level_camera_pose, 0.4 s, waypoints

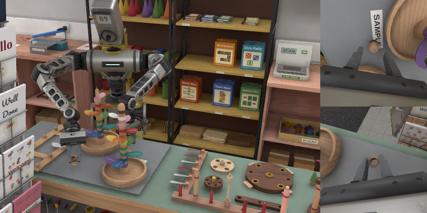R -370 879 1346, 15 69 -71, -98 -1 -21, 26. L -141 858 1442, 0 100 0, -62 0 -79, 50. Base. Camera 1800, 0 42 91, 100 0 0
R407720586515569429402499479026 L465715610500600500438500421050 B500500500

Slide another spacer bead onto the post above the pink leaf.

R406686607538569438415500448000
